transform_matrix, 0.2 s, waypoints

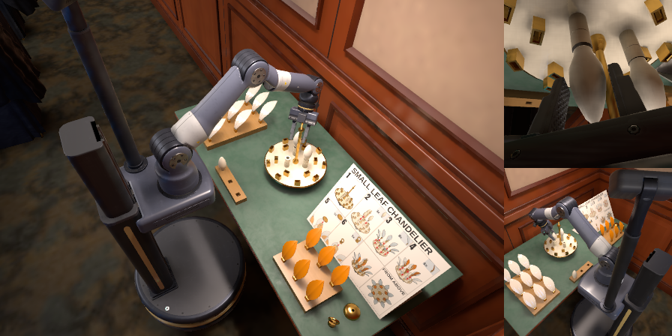R 573 -20 129, -37 -30 -88, 63 -78 0, 42. Base. Camera -55 -752 1096, 31 55 -78, 88 -48 1
matrix: 0.685 0.627 -0.371 0.573 0.550 -0.779 -0.301 -0.020 -0.478 0.002 -0.879 0.129; gripper: 0.042
base: 0.000 0.000 0.000

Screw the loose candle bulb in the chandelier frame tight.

matrix: 0.393 0.895 -0.212 0.572 0.786 -0.446 -0.429 -0.019 -0.478 0.002 -0.878 0.130
